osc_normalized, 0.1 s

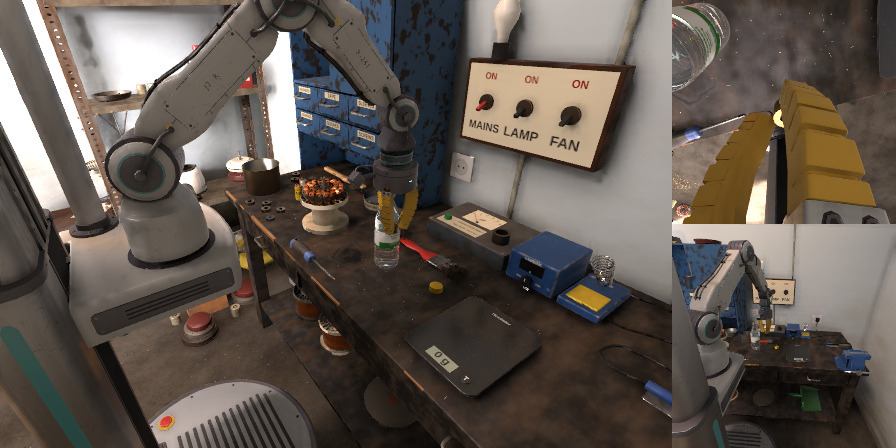R 483 -137 174, 0 0 -100, -4 -100 0, 16. Camera 16 -655 566, 46 74 -48, 84 -54 -4

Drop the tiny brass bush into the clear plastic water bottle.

[0.056, 0.079, 0.097, -0.001, 0.005, 0.056, 0.78]
